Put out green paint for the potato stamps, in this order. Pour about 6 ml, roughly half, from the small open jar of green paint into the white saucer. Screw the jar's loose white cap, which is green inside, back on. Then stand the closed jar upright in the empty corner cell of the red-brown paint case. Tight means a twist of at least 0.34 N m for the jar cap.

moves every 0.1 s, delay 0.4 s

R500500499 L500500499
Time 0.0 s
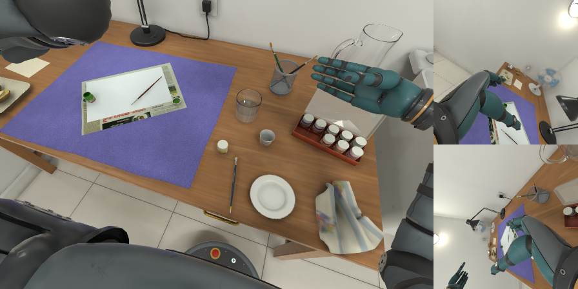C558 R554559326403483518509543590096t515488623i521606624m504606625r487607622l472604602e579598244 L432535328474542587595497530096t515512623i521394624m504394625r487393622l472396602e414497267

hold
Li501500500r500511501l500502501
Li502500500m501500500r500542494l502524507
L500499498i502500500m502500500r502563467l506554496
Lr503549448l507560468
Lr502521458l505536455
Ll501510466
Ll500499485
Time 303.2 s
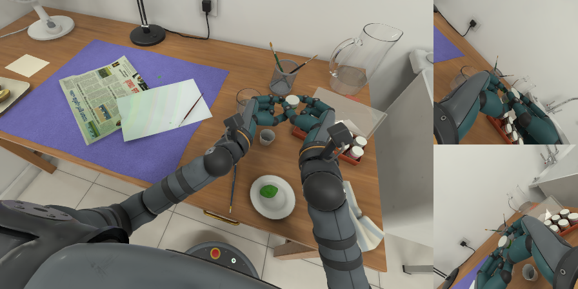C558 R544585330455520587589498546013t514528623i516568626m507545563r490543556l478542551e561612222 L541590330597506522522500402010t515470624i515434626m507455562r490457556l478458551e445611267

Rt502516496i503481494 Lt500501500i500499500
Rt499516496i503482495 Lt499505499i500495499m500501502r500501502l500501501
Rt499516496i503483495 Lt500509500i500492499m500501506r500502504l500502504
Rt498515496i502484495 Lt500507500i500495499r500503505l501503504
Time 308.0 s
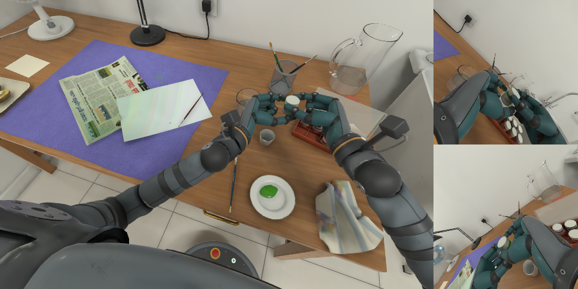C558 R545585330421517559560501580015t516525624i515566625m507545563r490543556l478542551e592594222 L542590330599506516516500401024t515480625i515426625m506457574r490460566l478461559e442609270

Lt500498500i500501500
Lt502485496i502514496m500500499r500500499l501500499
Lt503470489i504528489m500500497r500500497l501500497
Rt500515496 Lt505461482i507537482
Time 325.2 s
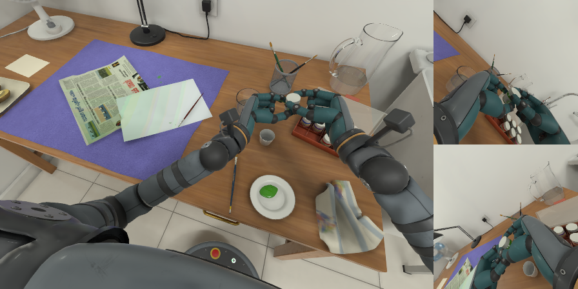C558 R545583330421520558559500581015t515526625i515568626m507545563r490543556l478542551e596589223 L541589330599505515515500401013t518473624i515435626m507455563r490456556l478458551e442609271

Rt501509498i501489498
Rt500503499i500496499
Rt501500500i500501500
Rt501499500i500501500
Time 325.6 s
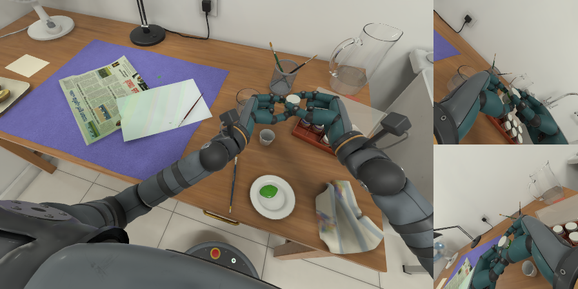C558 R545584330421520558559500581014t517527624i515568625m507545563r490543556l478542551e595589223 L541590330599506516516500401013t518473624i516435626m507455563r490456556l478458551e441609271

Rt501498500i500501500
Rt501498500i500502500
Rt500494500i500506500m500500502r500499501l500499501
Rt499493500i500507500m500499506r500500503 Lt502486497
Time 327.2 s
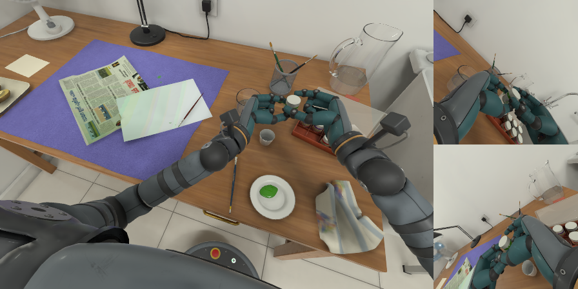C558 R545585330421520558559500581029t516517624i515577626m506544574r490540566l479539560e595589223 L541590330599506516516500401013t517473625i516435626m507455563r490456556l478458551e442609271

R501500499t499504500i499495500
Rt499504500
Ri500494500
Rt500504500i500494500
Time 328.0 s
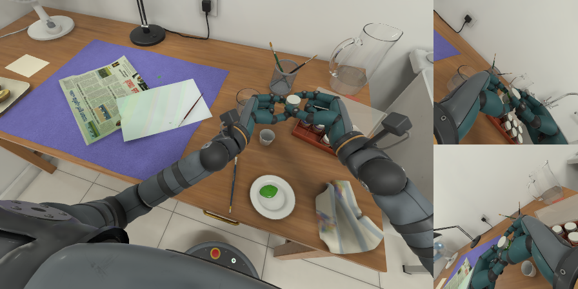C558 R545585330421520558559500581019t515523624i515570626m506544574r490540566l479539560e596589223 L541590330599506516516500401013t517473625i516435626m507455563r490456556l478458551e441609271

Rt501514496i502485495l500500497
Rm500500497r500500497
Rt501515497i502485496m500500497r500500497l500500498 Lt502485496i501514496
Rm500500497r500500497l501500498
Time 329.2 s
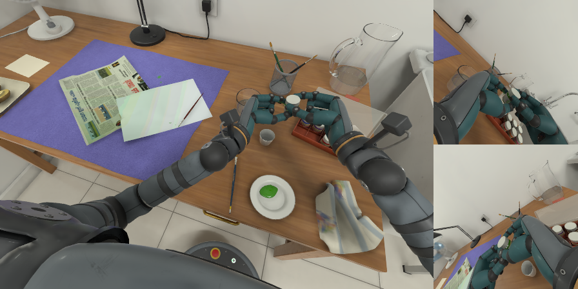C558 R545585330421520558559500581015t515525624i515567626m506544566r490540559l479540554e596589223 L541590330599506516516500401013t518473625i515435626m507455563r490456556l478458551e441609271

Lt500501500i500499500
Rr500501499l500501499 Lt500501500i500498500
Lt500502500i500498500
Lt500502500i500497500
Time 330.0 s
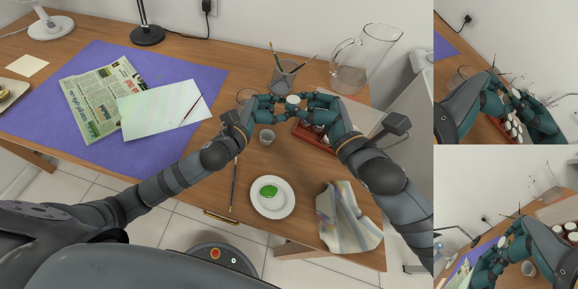C558 R545585330421520558559500581015t515525624i515566626m506545563r490542556l478542551e596589223 L541590330599506516516500401016t518475625i515433626m507455563r490456556l478458551e441609271

Lm499500505r500501505l500500503
Lr500500504l500500502
Lt499500500
hold
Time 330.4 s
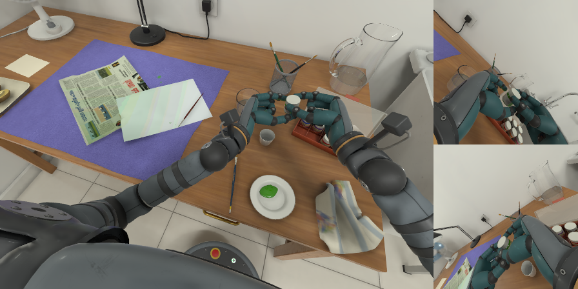C558 R545585330421520558559500581015t515525625i515566626m506545563r490542556l478542551e596589223 L541590330599506516516500401028t516483625i515423626m507457569r490458560l478460554e441609271

L497499499l501500501
L493499498
L487500497
L480500496l500501501
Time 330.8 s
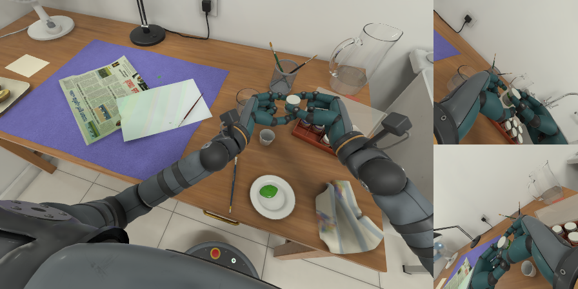C558 R545585330421520558559500581015t515525625i515566626m506545563r490542556l478542551e596589223 L541590330599506516516500401029t516483624i515422626m506457574r490460565l478460558e441609271

L477500496500501498500e477494496
Rt502515496r500501500 L478499495501502496500
R499500499500500501500 L481497495501503494500
R500500498500500504500 L485497496501505491500
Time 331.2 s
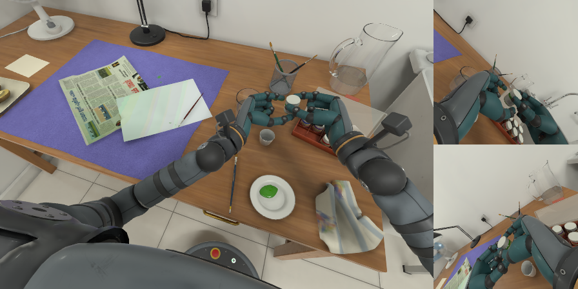C558 R545585330421520558559500581015t515525625i515566626m506545563r490542556l478542551e596589223 L539590330599506516516500401029t515484624i515422626m506457574r490460566l479460559e439609270

R500499498500500508500 L488496496501506488500
R500498497501501512500 L490495496501507487500
R500498496501501515500 L493495496501506489500
R500498496501501517500 L496497497501504493500
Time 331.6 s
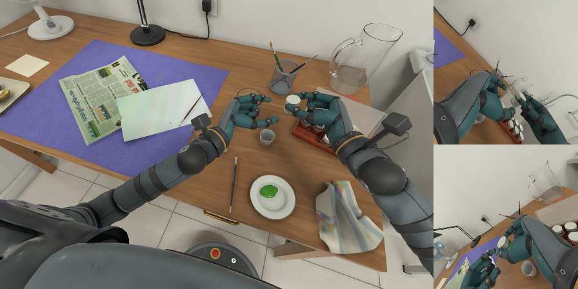C558 R545585330421519558559501581015t515525624i515566626m506545563r490543556l478542551e596589223 L529589328599501513513500401029t515484624i515422626m506457574r490460566l478461560e429607266

R500498496501501517500 L498499498500502496500
R500498496500501517500 L498500499
R500498496500501517500
R499498496501501516500
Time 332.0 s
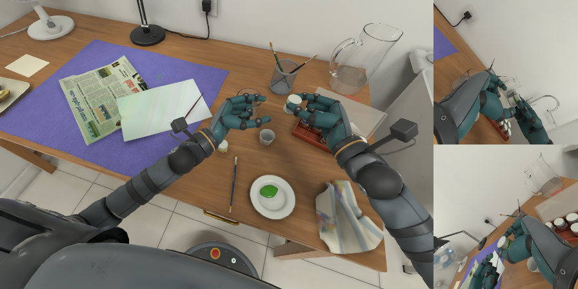C558 R545584329419505558559510580015t515525624i515566626m506545563r490543556l478542551e593592220 L525586326598483503503500400029t515483624i515422626m506457574r490460566l478461560e428607260

R499498496501501516500
R499497496501501517500
R499497497501501516500
R499498497501500515500
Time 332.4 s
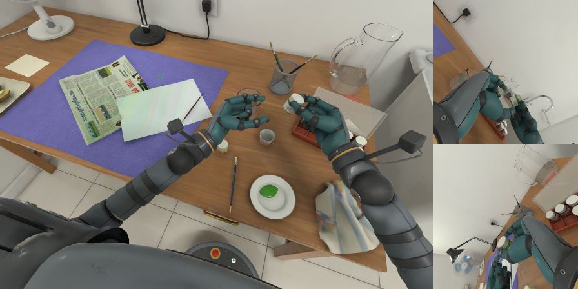C558 R546582328421483560555525580015t515525624i515566626m506545563r490543556l478542551e588598217 L525586326598479501501499400029t515483624i515422626m506457574r490460566l478461560e428608259

R499499497500500512500
R499499498500501507500
R499498498500500504500
hold
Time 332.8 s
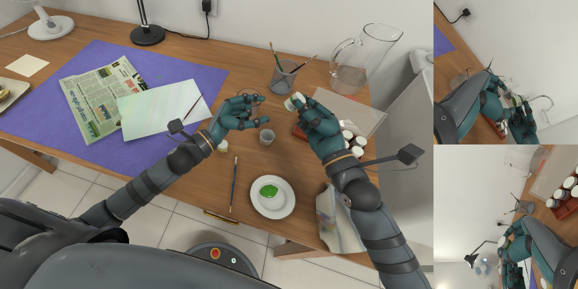C558 R546580327429463560548537579015t515525624i515566626m506545563r490543556l478542551e581603215 L525586326598480501501499400029t515483624i515422626m506457574r490460566l478461560e428608259

hold
hold
hold
Lt500502501i500498500m500500502
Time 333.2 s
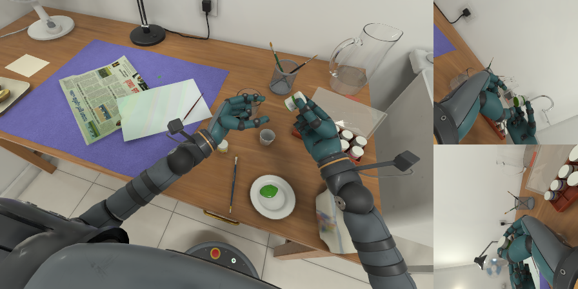C558 R546580326435454560543543579015t515525624i515566626m506545563r490543556l478542551e578605214 L525586326598480501501499400029t515483624i515422626m506457574r490460566l478461560e428608260

Lt500509502i501490501m500500514
Lt500519501i502481500m499485536
Lt500523498i506481499m499452546
Lt500519497i504485498m499441533
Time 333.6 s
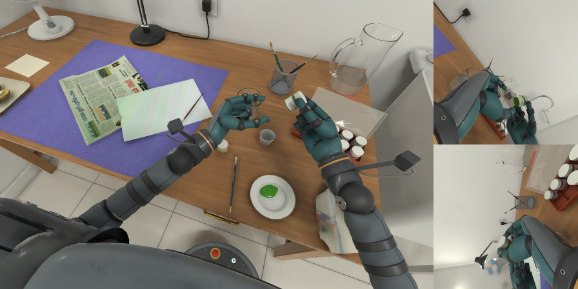C558 R546579326435454560543543579015t515525624i515566626m506545563r490543556l478542551e578605214 L525586326598480501501500400029t515483624i515422626m506457574r490460566l478461560e428608259

Li506491498m501460512
Lt500504499m502479500
hold
Lt500499500i501499500m501501500
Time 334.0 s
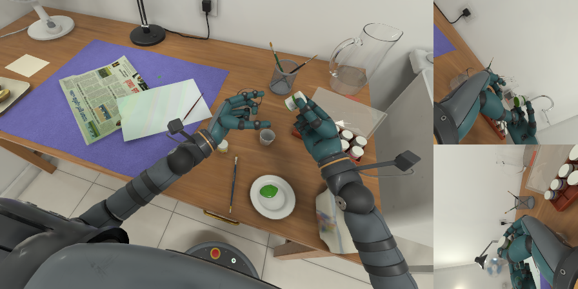C558 R546579326435454560543543579015t515525624i515566626m506545563r490543556l478542551e578605214 L525586326598480501501500400065t515502625i518404626m505440613r490460566l478461560e428608259

L501499499t500494501i500504500m500510500
L503498499t500489501i500509500m500512500
L506498499t500485501i500510500m500512500
L509497499t500487500i500510499m500512500
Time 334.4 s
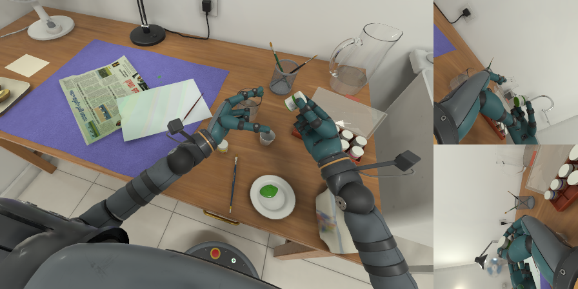C558 R546579326435454560543543579015t515525624i515566626m506545563r490543556l478542551e578605214 L525586326598480501501500400096t515512623i523398626m506395625r490460566l478461560e428608259

L510497499t500488500i500510500m500512500
L510497500t500494500i500511500m500505500
L510497500t500494500i500505500m500505500
L510497499t500496500i500504500m500504500
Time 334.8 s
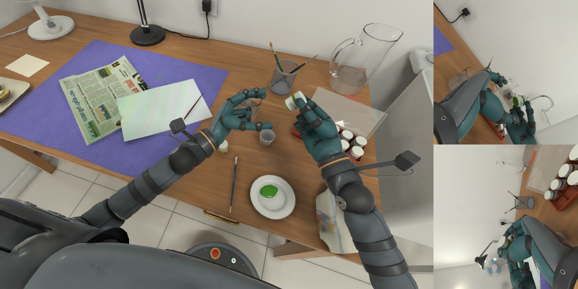C558 R546579326435454560543543579015t515525624i515566626m506545563r490543556l478542551e578605214 L526586326598480501501500400078t515501624i523407626m506408625r490460566l478461560e429608260

L510497499t500496500i500504500m500505500
L509498499t500496500
L508498499t500496500m500502500
L508498500t500496500i500502500m500502500
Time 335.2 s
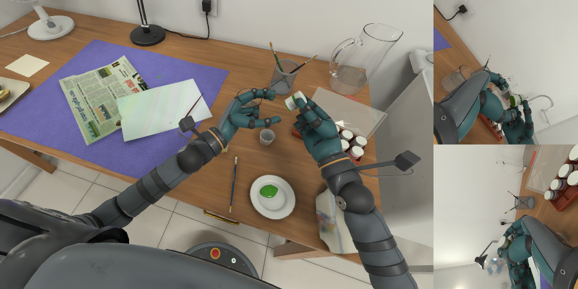C558 R546579326435454560543543579015t515525624i515566626m506545563r490543556l478542551e578605214 L531584326598479501501500400056t515490624i523419626m506418625r490460566l478461560e433609262

L508498500t500501500i500501500m500501500
L508497499t500499500
L507498499
L506498499t500499500
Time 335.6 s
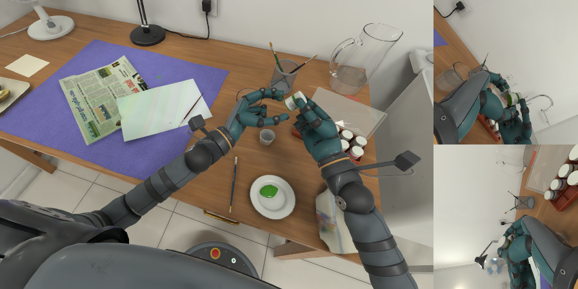C558 R546579326435454560543543579015t515525624i515566626m506545563r490543556l478542551e578605214 L535584326598480501501500400046t515484624i523423626m506423625r490460566l478461560e437610264

L504498499
L502499499
hold
L500499499
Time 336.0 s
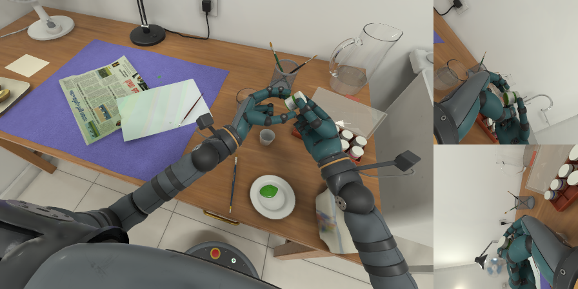C558 R546579326435454560543543579015t515525624i515566626m506545563r490543556l478542551e578605214 L539583326598480501501500400044t515483624i523424626m506424625r490460566l478461560e440611265

hold
hold
L498500500t500499500i500502500m500501500
L498500501t500495500i500506500m500505500
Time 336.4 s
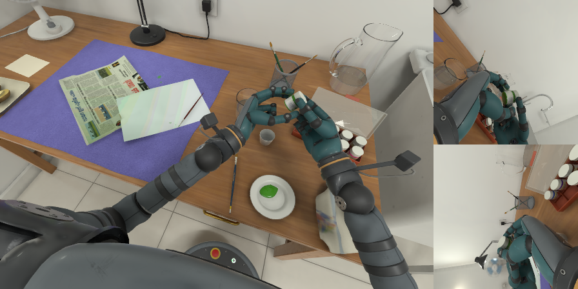C558 R546579326435454560543543579015t515525624i515566626m506545563r490543556l478542551e578605214 L541582326598480501501500400044t515483624i523424626m506424625r490460566l478461560e441611265

hold
Lt500495500i500506500m500505500
Lt500496500i500506500m500505500
Lt500496500i500506500m500505500
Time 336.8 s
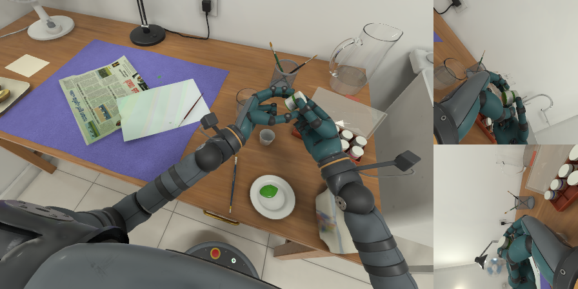C558 R546579326435454560543543579015t515525624i515566626m506545563r490543556l478542551e578605214 L541582326598480501501500400043t515483624i523424626m506424625r490460566l478461560e441611265

Lt500496500i500506500m500505500
Lt500496500m500505500
Lt500499500i500502500m500501500
Lt500492498i500505498m500503498r500500499l501500499
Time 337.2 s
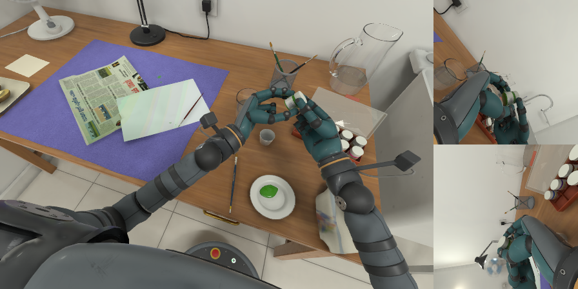C558 R546579326435454560543543579015t515525624i515566626m506545563r490543556l478542551e578605214 L540582327598480501501499400030t515477624i523432626m506431625r490460566l478461560e441611266

Lt501484496i499509497m500506497r500500497l501500497
Lt502479493i499511496m500509496
Rt501511497i501489497 Lt501480494r500500497l501500497
Rt500504499i500496499 Lt501480494i498512496m499510496r500500497
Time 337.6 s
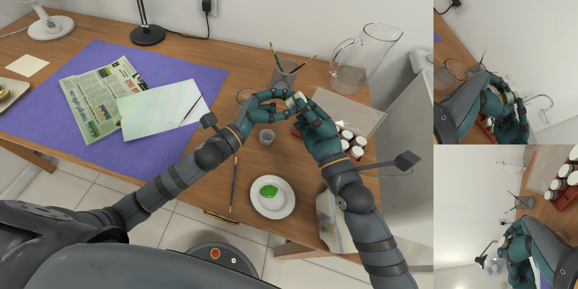C558 R546579326435454560543543579015t515525624i515566626m506545563r490543556l478542551e578604214 L540582327598480502501499400025t515476625i524436626m506435626r490460566l478461560e441611266

Rt500499500i500501500 Ll501499498
Rt500499500 Lm499510497r500500497l500500498
Rt500498500i500502500
Rt500498500i500502500 Lr500499497l500500498
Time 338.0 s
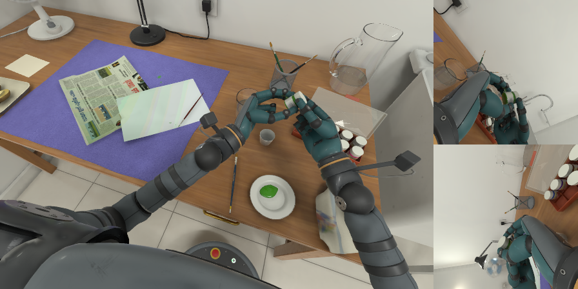C558 R546580326435454560543543579015t515525624i515566626m506545563r490543556l478542551e578604214 L540582327598480501501499400022t516473624i524436625m507435625r490460563l479461556e441611266

Rt500495500i500506500m500500502r500499501l500499501
Rt500493500i500508500m500499506r500500503l500500503
R499500499t500495500m500498507r500499504l500499503 Lt502480494i498511497r500499499l500499499
Rm500499507r500499503l501498505
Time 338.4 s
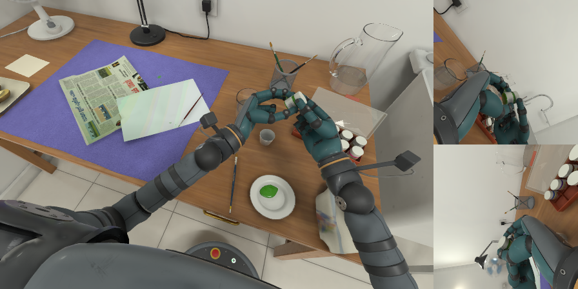C558 R546579326435454560543543579019t515523624i515569626m506545563r490543556l478542551e578604214 L540582327598480501501499400022t515473624i524437625m506435625r490460559l479461554e441611266

Rm500500505r500497504
Rm500501504r500498504l500500503 Lr499499499l500499499
Rr500498503l500500502
R502499497498502498500m500500501r500500502l500500502
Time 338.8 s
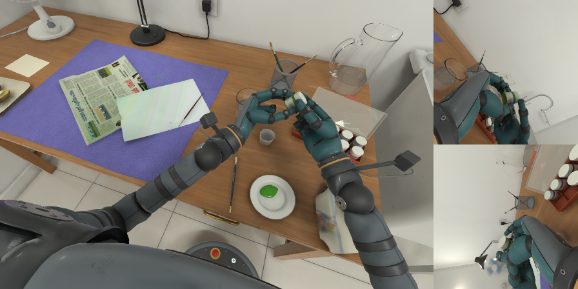C558 R546579326435454560543543579028t515517624i515576626m506543568r490543559l478541553e578605214 L540582327598480501501499400022t515473624i524437625m506435625r490459557l479460552e441611266

R506498495495503496500r500500502l501499502e500499495
R511497492491505494500e504497493
R514496491489506491500r500501501e506495494
R513494492489504489500
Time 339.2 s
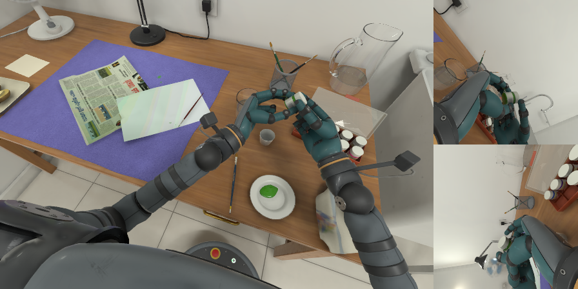C558 R546580326435454560543543579029t515516624i515577626m506544574r490540564l478540558e578605214 L540582327598480501501499400022t515473624i523437626m506435625r490458556l478459551e441611266

R510493495489500489500
R506492499491496488500
R503492502493492487500
R501491503493490486500
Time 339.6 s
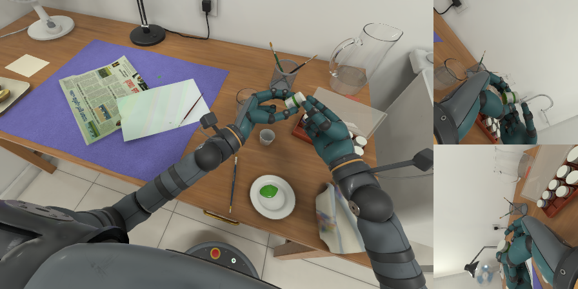C558 R551579323436468570553548570029t515516624i515577626m506544574r490540566l479539560e579604210 L540582327598480501501500400022t515473624i523437626m506435625r490458556l478459551e441611266

R500491503493490486500
R500491503493490486500
R500491503493490486500
R500491503494489486500
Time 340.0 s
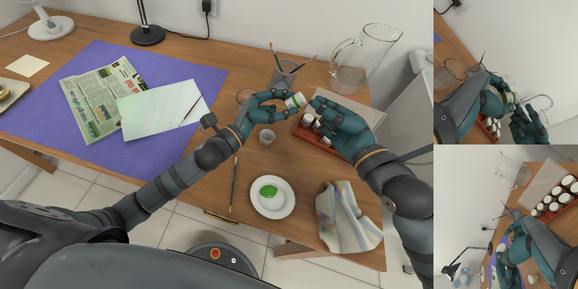C558 R554577323428491569558547566029t515516624i515577626m506544574r490540566l479539560e592594214 L540583327598480501501499400022t515473624i523437626m506435625r490458556l478459551e441611266

R499492503495488487500
R499493503496488487500
R498494503498488486500
R498494502499487487500
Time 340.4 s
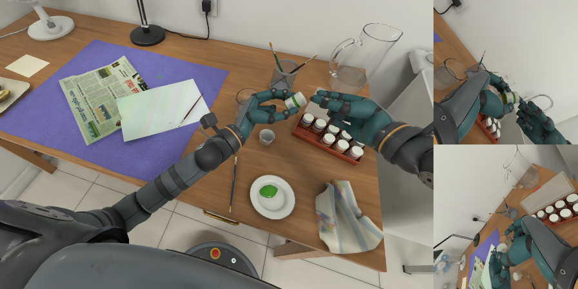C558 R554574324419515557557542570029t515516624i515577626m506544574r490540566l479539560e602579221 L540583327598480501501499400022t515473624i523437626m506435625r490458556l478459551e441611265

R499494502499487487500
R499495503500487487500
R498495503500487487500
R498495502500487487500
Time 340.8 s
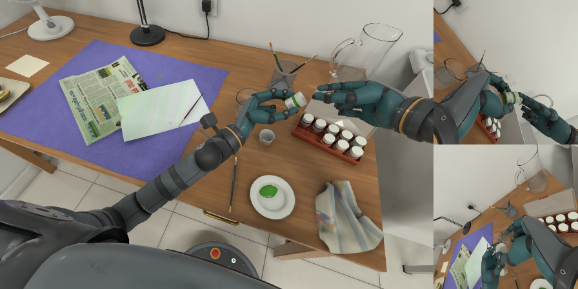C558 R554572325415535540552535578029t515516624i515577626m506544574r490540566l479539560e604573228 L540583327598480501501499400022t515473624i523437626m506435625r490458556l478459551e441611265

R498495502500487487500
R497495502500487487500
R497495502499487487500
R498495502499487487500
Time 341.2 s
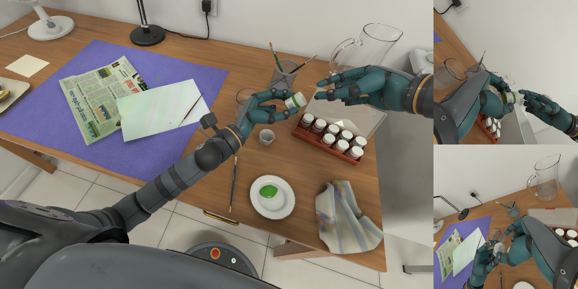C558 R554571326418552523541527587029t515516624i515577626m506544574r490540566l479539560e604569236 L540583327598480501501499400022t515473624i523437626m506435625r490458556l478459551e441611265

R498496502500488489500
R498497501500492492500
R498498500500496495500
R499498500500498497500
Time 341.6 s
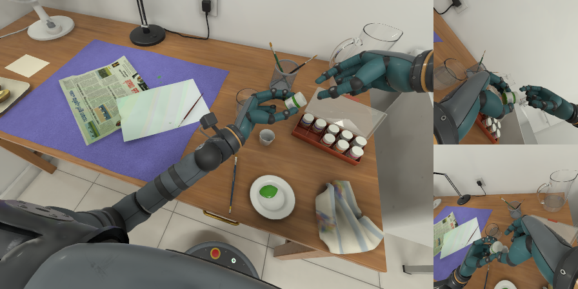C558 R554569326427568506527521594029t515516624i515577626m506544574r490540566l479539560e602565245 L540583326598480501501499400022t515473624i523437626m506435625r490458556l478459551e441611265

R499499499 Lt503480494i498512496r500499499
hold
hold
hold
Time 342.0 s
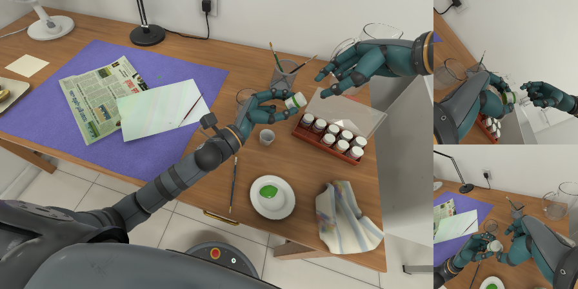C558 R554568327436576496517519597029t515516624i515577626m506544574r490540566l479539560e600562250 L540583326598480501501499400022t515473624i523437626m506435625r490458556l478459551e441611265

Rt500497501i501504501m500500505
Rt500489501i503514501m499505522
Rt500479500i505519500m498528543
Rt500477498i506522497m499551542
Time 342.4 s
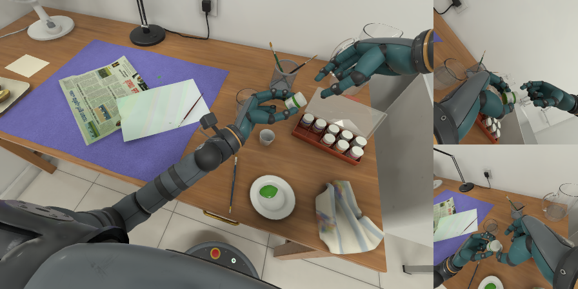C558 R554568327437577496516519597029t515516624i515577626m506544574r490540566l479539560e600561250 L540583326598480501501499400022t516473624i523437626m506436625r490457556l478459551e441611265

Rt500483498i506515498m500554525
Rm502533505
Rm502515500
Rm501506500
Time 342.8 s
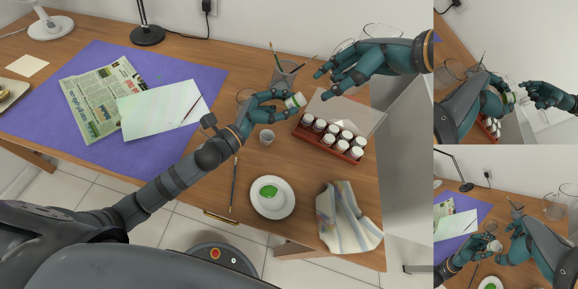C558 R554568327436577496517519597051t515505626i518591627m505550601r490540566l479539560e600561250 L540583326598480501501500400022t516473624i523437626m506436625r490457556l478459551e441611265

hold
hold
hold
hold
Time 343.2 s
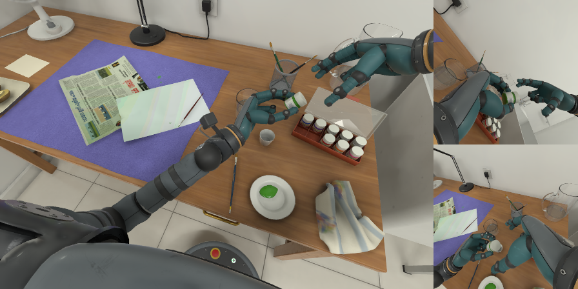C558 R554568327436577496517519597096t515488623i524606624m506603625r490540566l479539560e600561250 L540583326598480501501500400022t516473624i523437626m506436625r490457556l478459551e441611265

Lt501480494
hold
hold
hold
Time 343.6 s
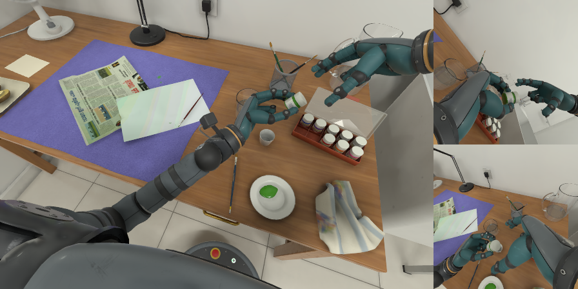C558 R554568327436577496517519597096t515488623i524606624m506607625r490540566l479539560e600561250 L540583326598480501501500400022t516473624i523437626m506436625r490457556l478459551e441611265

hold
hold
hold
hold
